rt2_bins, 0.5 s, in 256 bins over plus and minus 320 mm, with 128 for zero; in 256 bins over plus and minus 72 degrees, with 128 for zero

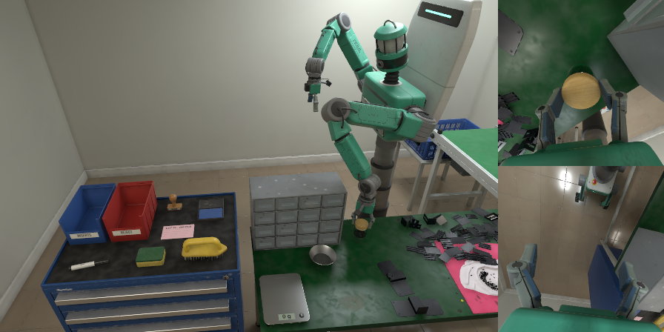R 385 -111 457, 0 0 -100, 0 100 0, 116. L 257 414 100, 1 0 -100, 87 -50 1, 57. Base. Camera 805 1527 1145, -4 -85 -53, -100 7 -4

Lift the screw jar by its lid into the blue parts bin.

0 128 128 148 128 128 128 0 128 128 148 128 128 128 150 128 128 128
